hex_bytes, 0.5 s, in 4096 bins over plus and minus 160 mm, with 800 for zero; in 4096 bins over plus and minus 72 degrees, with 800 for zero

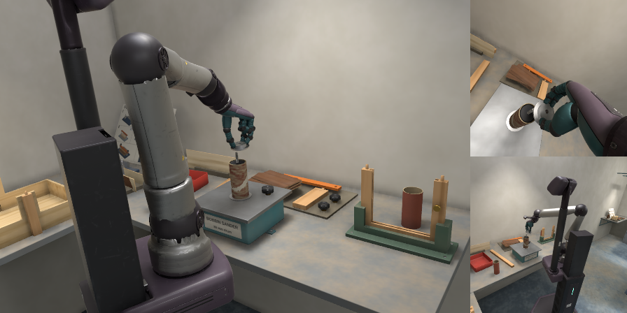R -19 339 1155, 2 100 5, 76 -5 65, 30, tips 15 24 124, 24 69 125, 6 70 125, -10 43 56, -22 42 51. Base. Camera 1427, -3 32 95, 100 9 0

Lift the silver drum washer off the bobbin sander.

570771BF4800800800D688007FC8017FF80780C803804803800800800800800800800800800
